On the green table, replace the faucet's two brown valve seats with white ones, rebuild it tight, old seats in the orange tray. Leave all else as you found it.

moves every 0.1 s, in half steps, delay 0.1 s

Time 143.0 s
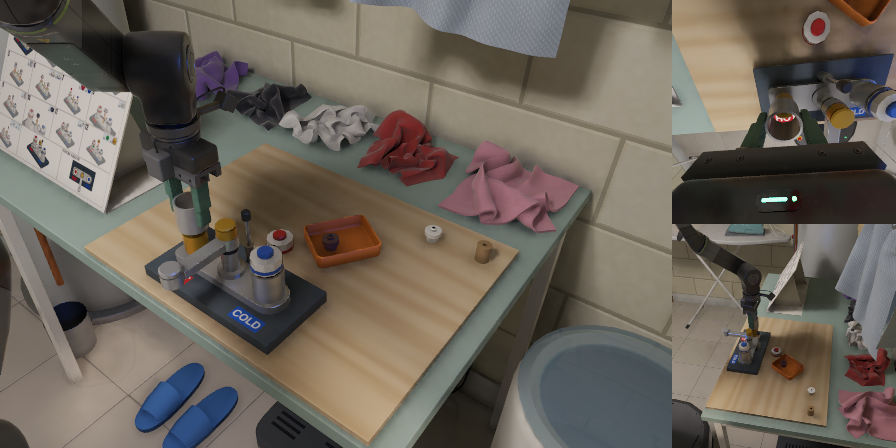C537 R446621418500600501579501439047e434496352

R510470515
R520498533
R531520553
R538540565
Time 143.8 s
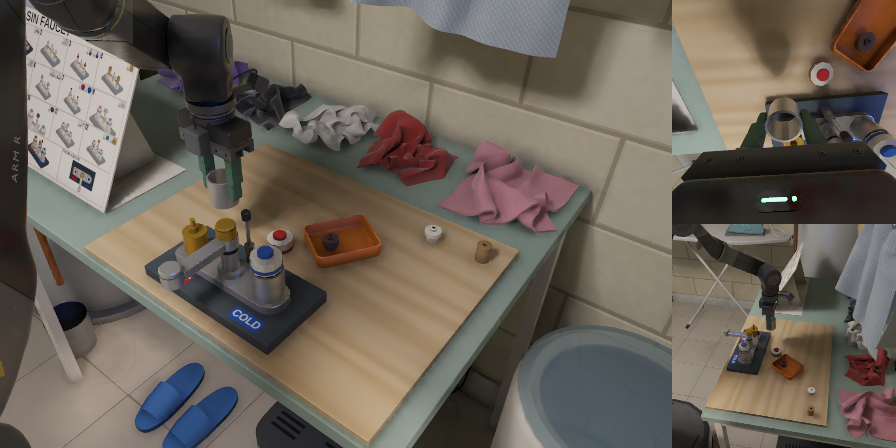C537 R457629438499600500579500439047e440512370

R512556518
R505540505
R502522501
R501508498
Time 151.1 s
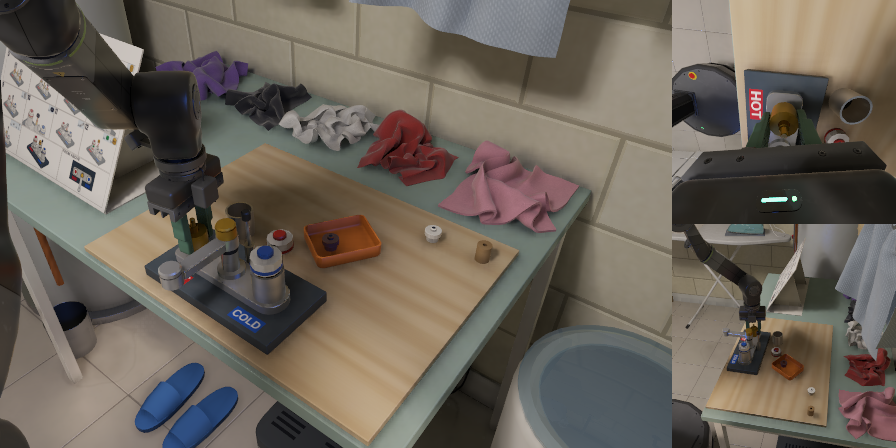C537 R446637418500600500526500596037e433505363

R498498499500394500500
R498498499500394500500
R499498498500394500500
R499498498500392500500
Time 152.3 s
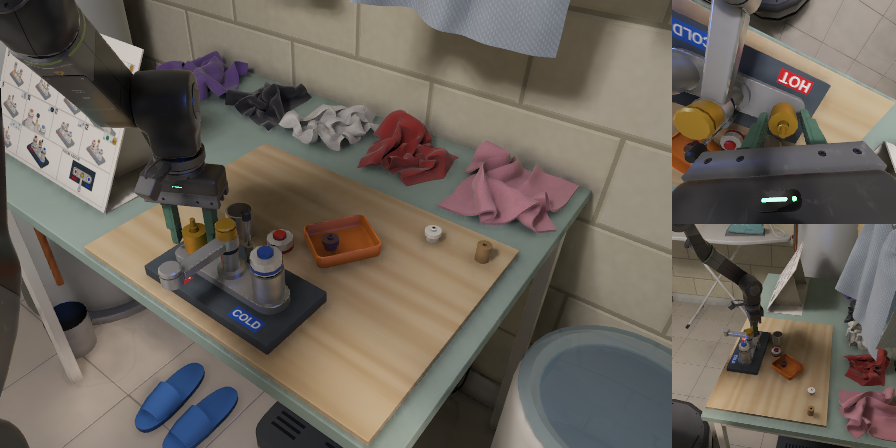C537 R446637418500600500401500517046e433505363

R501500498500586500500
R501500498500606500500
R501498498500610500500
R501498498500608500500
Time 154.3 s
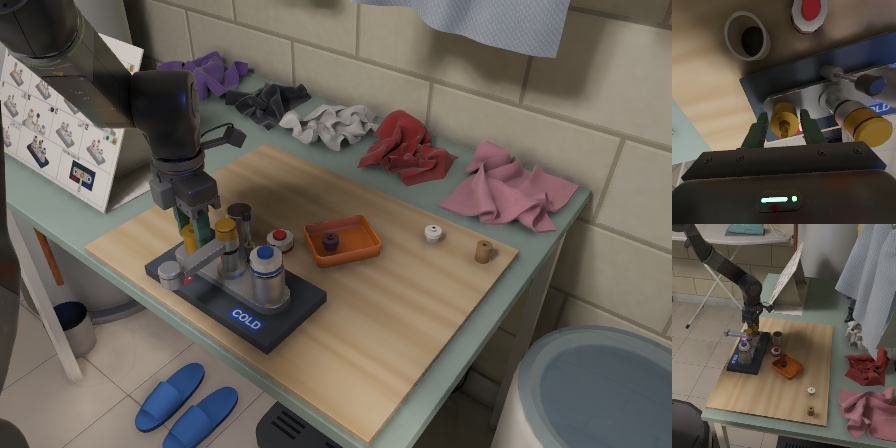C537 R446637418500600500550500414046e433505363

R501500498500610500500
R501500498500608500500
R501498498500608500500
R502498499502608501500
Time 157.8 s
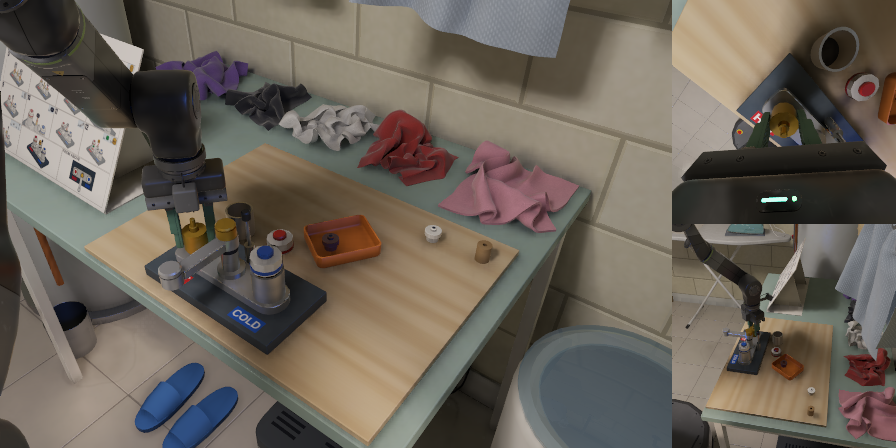C537 R446637418500600500590500543037e433505363

R501498498500392500500
R501498498500390500500
R501498498500390500500
R501498498500392500500
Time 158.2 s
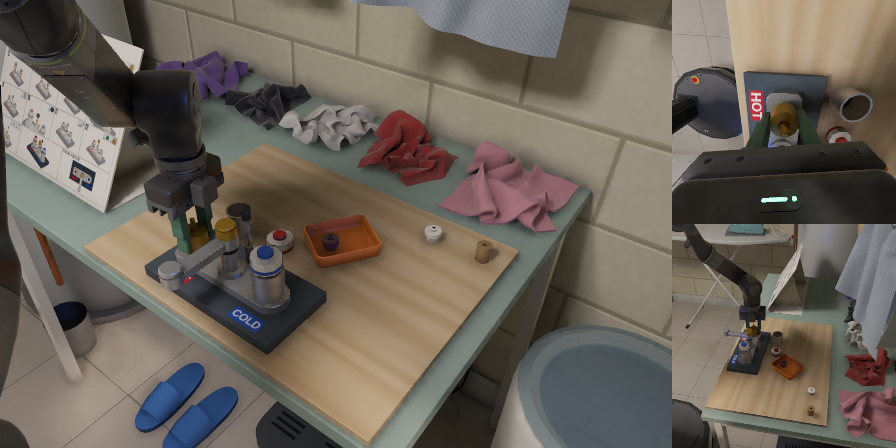C537 R446637418500600500529500596037e433505363

R501498498500392500500
R501498498500392500500
R501498498500390500500
R501498498500390500500
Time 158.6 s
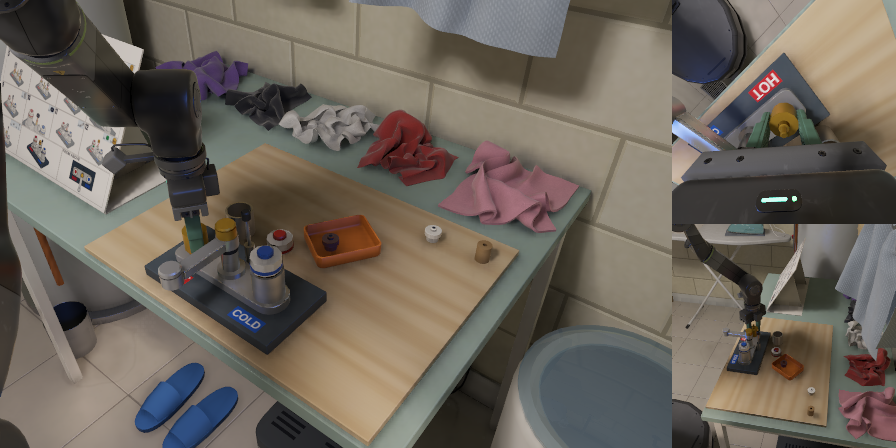C537 R446637418500600500450500587037e433505363

R501498498500392500500
R501498498500392500500
R501498498500398500510
R501498498500436500509
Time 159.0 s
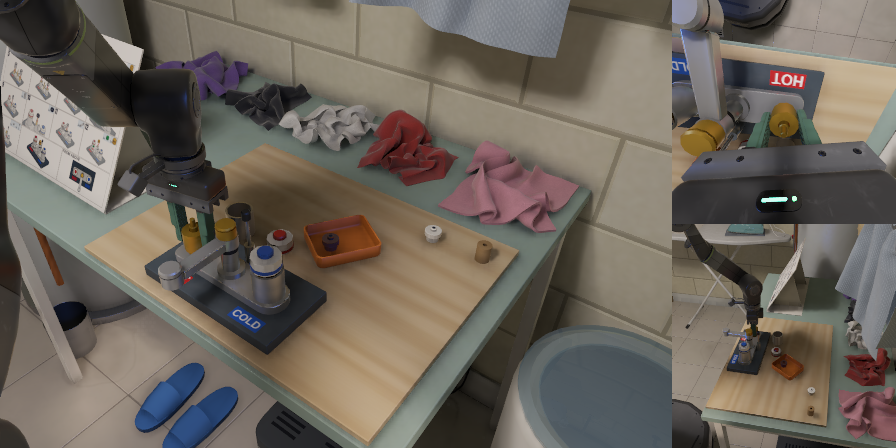C537 R446637418500600500403500525037e433505363

hold
hold
R501498498500508500500
R501498498502546501500
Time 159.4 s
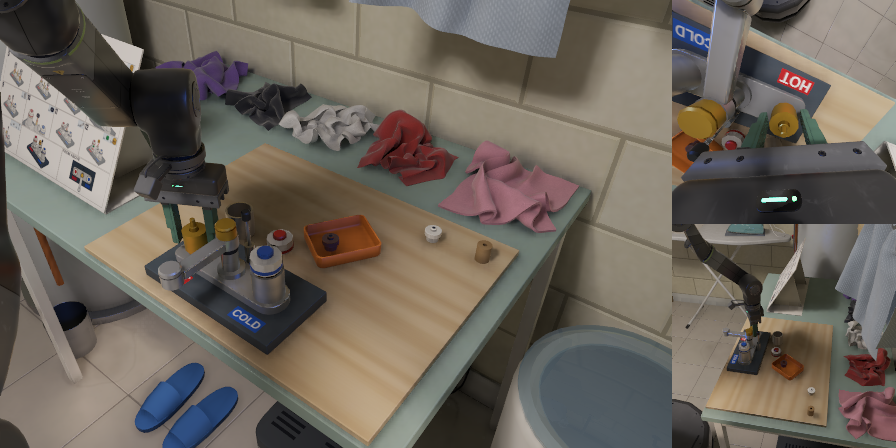C537 R446637418500600499402500517046e433505363

R501500498502586501500
R501500498500604500500
R501500498500608500500
R501498498500610500500
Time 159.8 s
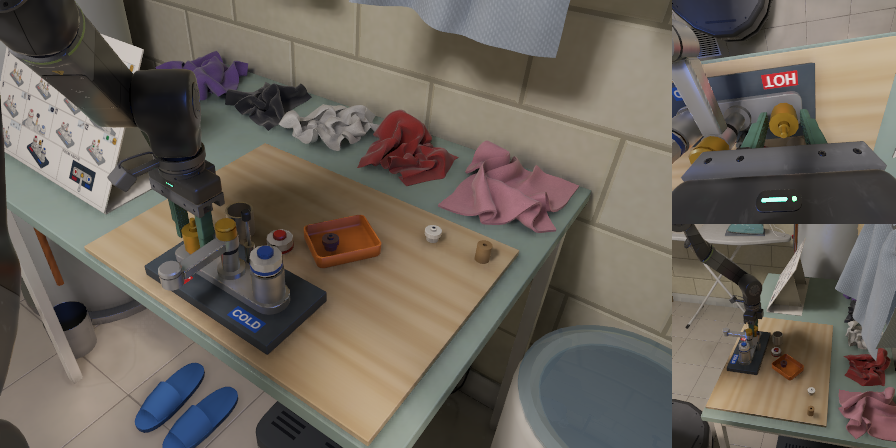C537 R446637418500600500437500578046e433505363

R501498498500610500500
R500498500500608500500
R501500498500608500500
R501500498500608500500
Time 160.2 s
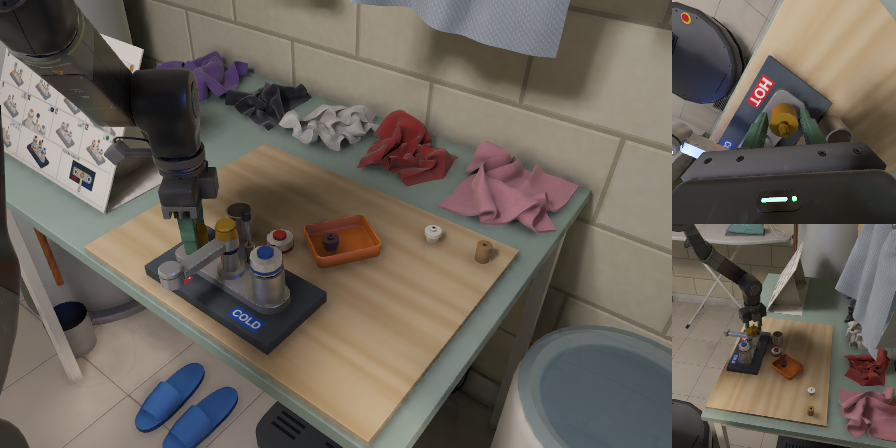C537 R446637418500600500515500599046e433505363

R501498498500608500500
R501498498500608500500
R501498498500610500500
R501500498500610500500
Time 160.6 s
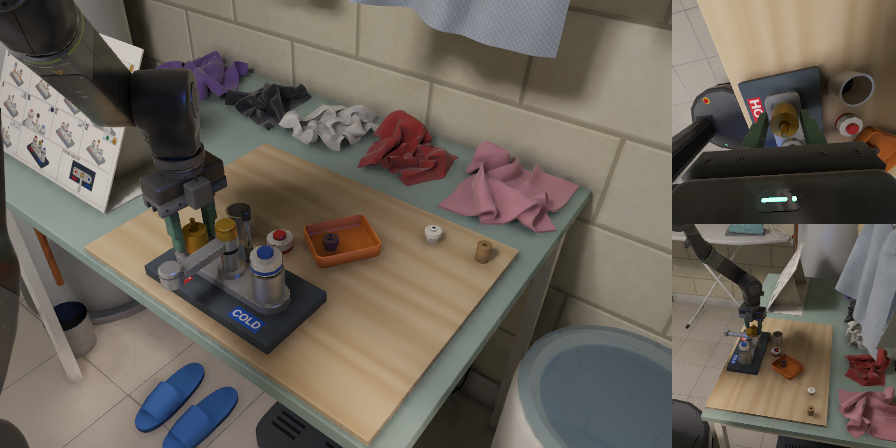C537 R446637418500600500583500556046e433505363

R501500498500608500500
R501500498500608500500
R501498498500608500500
R502498499502608501500
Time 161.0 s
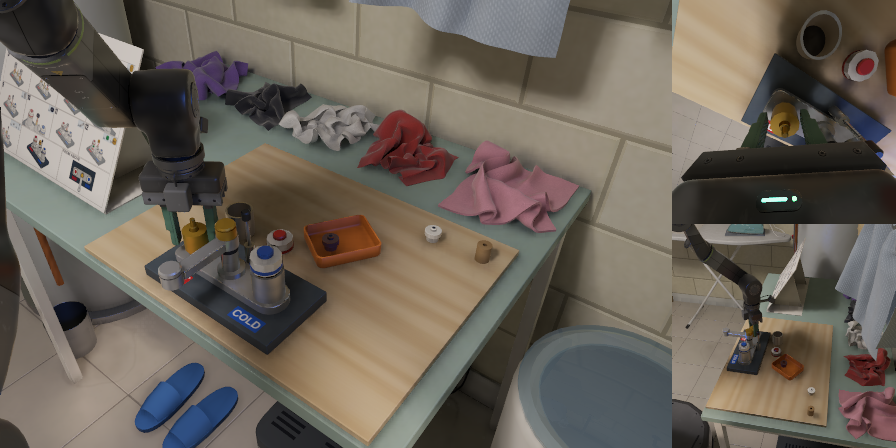C537 R446637418500600500598499478046e433505363

R502498499502610501500
R501500498500610500500
R501500498500608500500
R501498498500608500500
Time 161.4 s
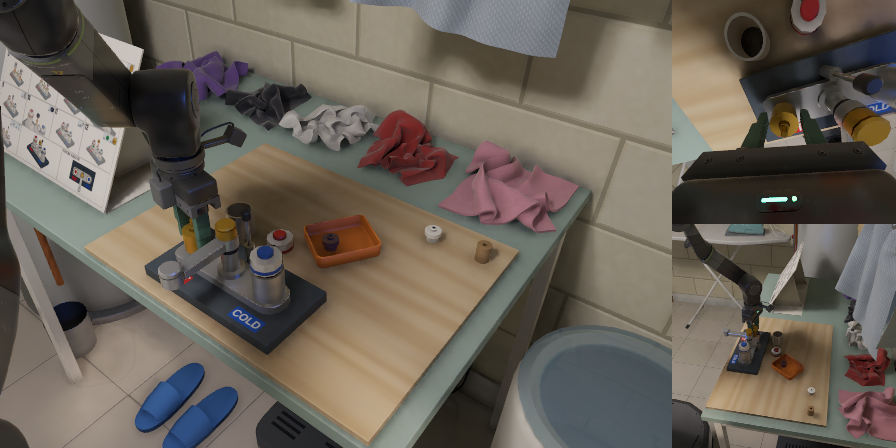C537 R446637418501600500550500413046e433505363

R501498498500608500500
R501498498502608501500
R501500498502610501500
R501498498500610500500
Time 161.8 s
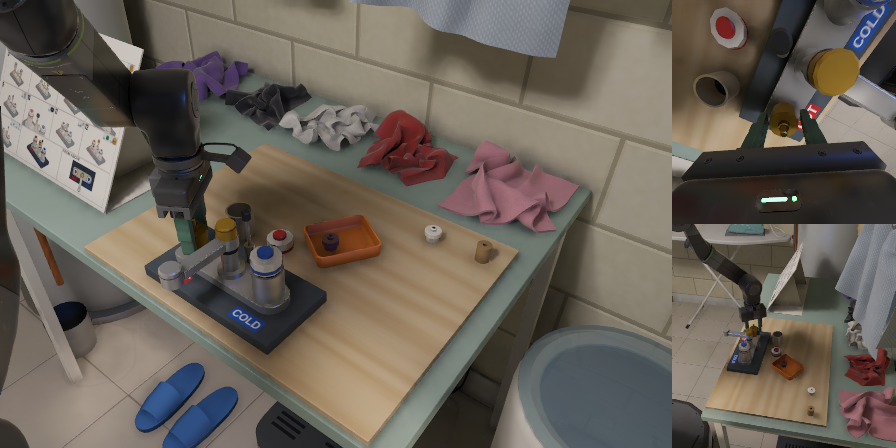C537 R446637418500600500470500404046e433505363

R501498498500608500500
R501500498500608500500
R501500498500602500500
R501500498500564500500
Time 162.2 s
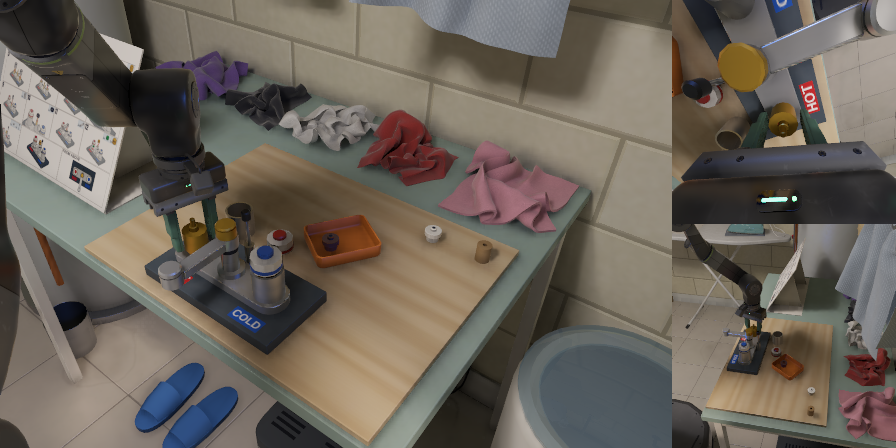C537 R446637418500600499411500455046e433505363

R501498498
hold
R502498499502500501476
hold
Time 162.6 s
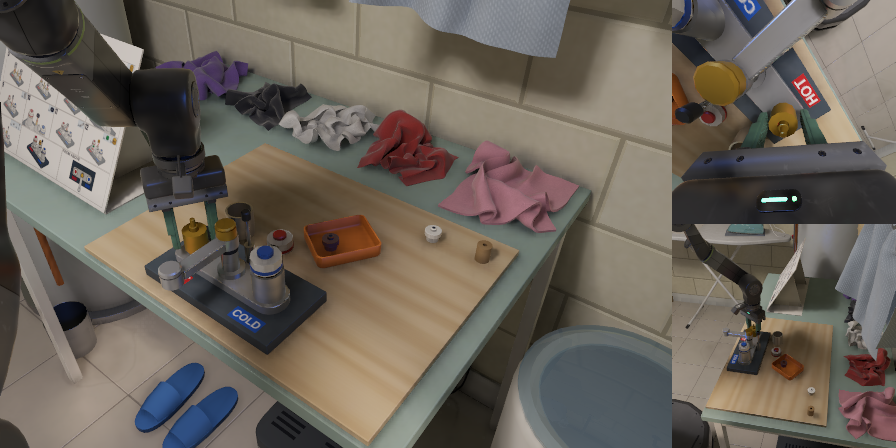C537 R446637418500600500407500464046e433505363

hold
hold
hold
hold
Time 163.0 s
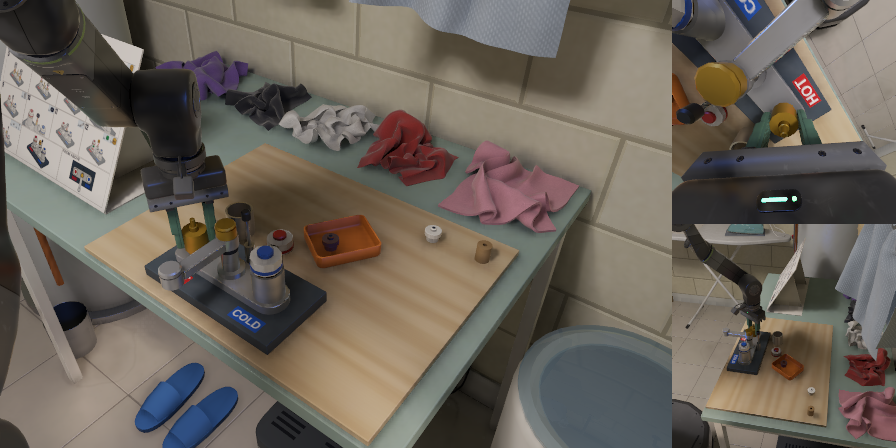C537 R446637418500600500407500464037e433504363

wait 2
R501500498500454500500
R501500498500408500500
R501500498500392500500
R501500498500392500500
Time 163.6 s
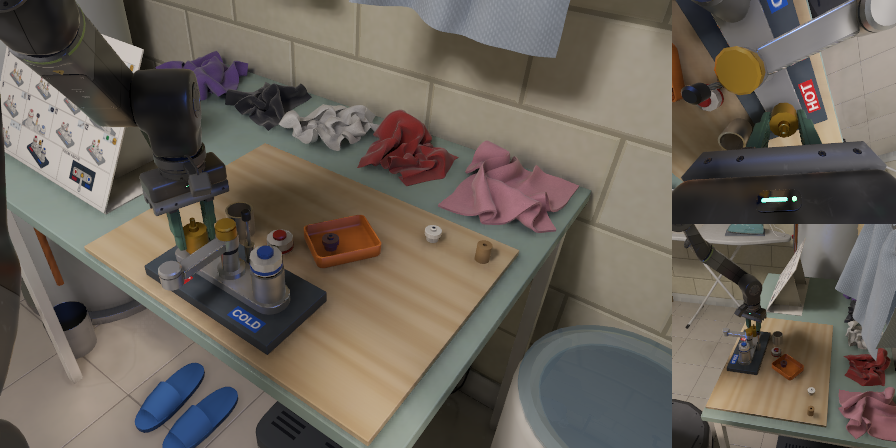C537 R446637418500600500431500428037e433505363

R501500498500392500500
R501500498500390500500
R501500498500390500500
R501500498500392500500
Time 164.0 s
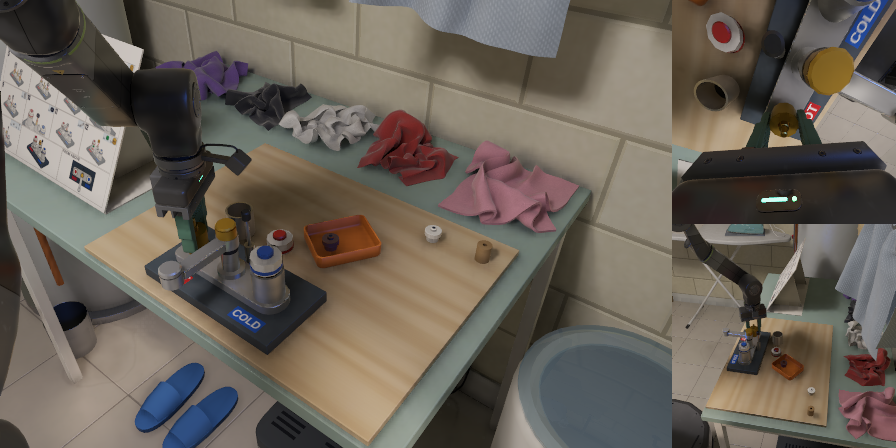C537 R446637418500600500506500400037e433505363

R501500498500392500500
R501500498500392500500
R499500498500390500500
R501500498500390500500
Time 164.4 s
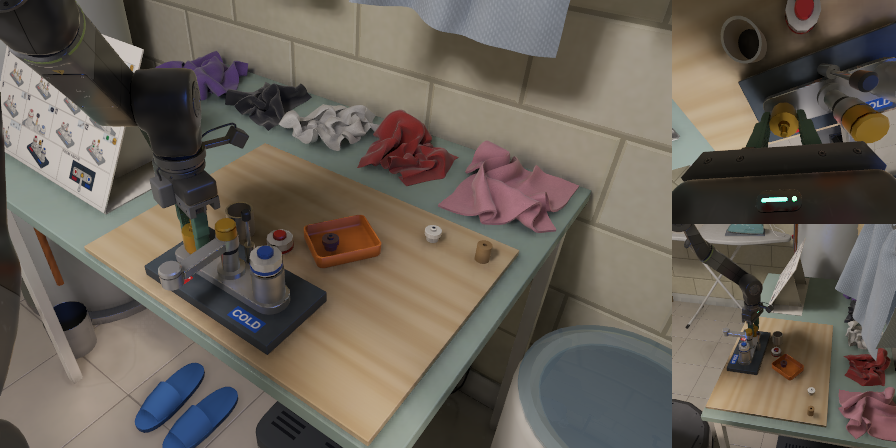C537 R446636418500600500577500436037e433505363

R501500498500392500500
R501500498500392500500
R501500498500390500500
R501500498500390500500
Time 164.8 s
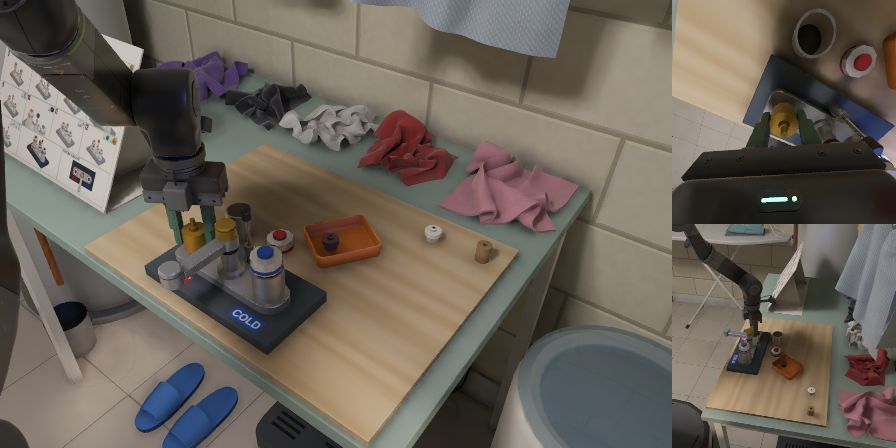C537 R446636418500600500599500514037e433505363

R501500498500392500500
R501500498500392500500
R501500498500392500500
R501500498500392500500
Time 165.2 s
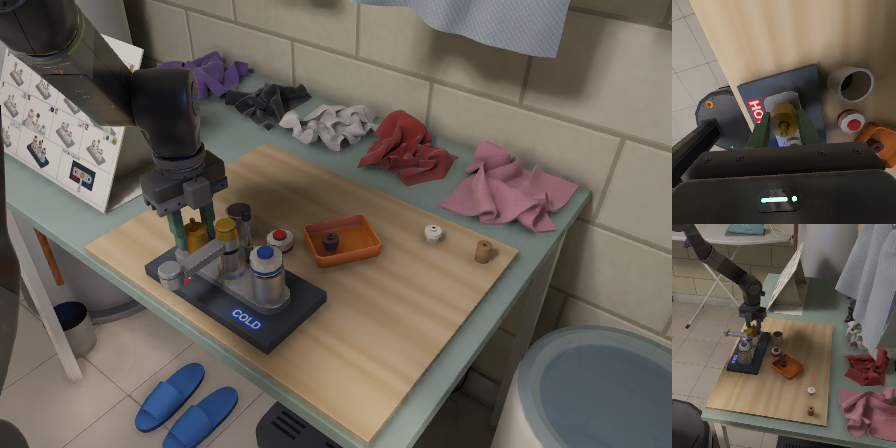C537 R446636418500600500558500582037e433504363

R501500498500390500500
R501500498500390500500
R501500498500392500500
R501500498500392500500
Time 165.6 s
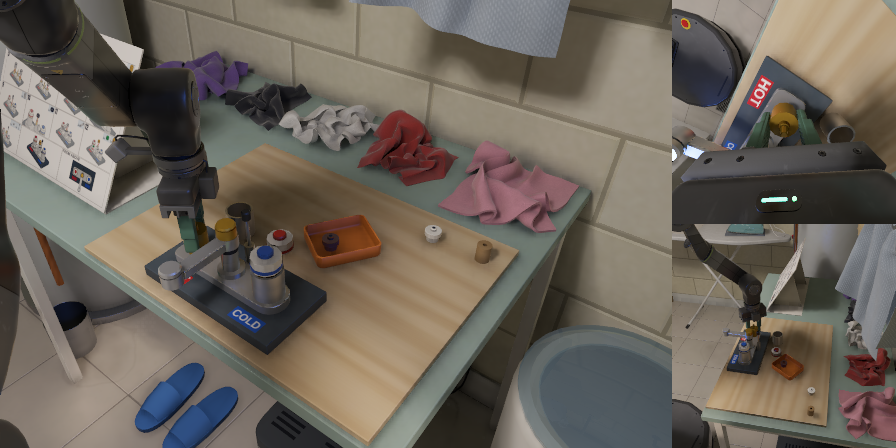C537 R446636418500600500479500598037e433504363

R501500498500390500500
R501500498500390500500
R501500498500392500500
R501500498500400500510
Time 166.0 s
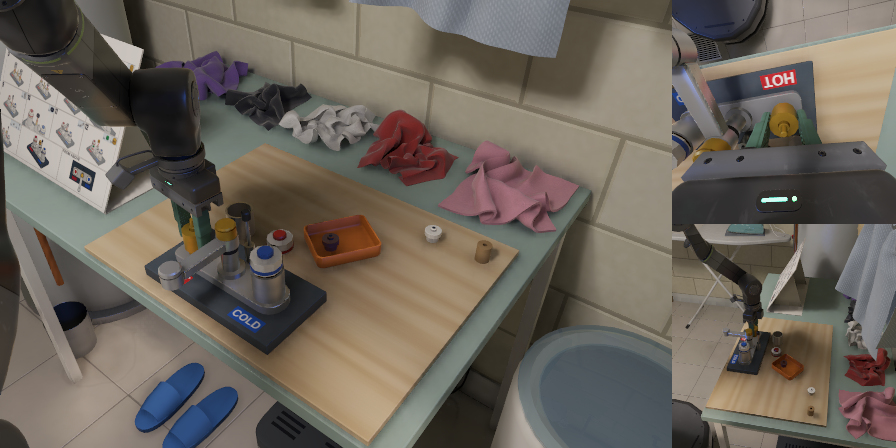C537 R446636418500600500414500551037e433504363

R501500498500436500509
hold
hold
R500498500500508500500
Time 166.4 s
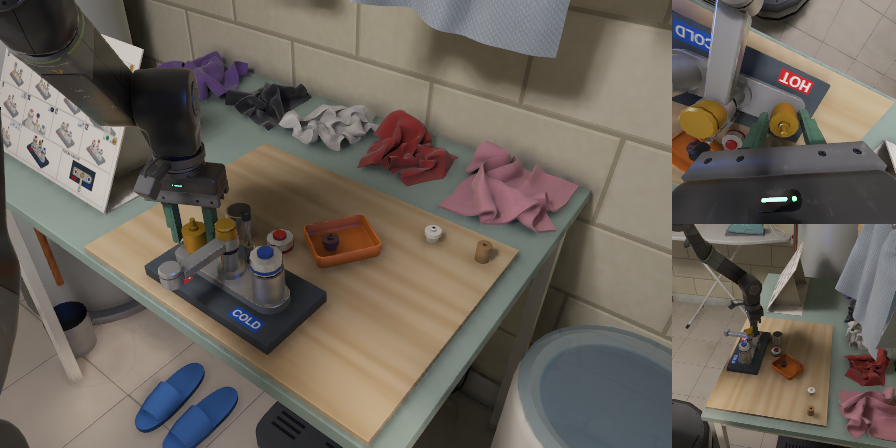C537 R446636418500600500401500515047e433504363

R501498498500546500500
R501498498500586500500
R501498498500604500500
R501498498500608500500
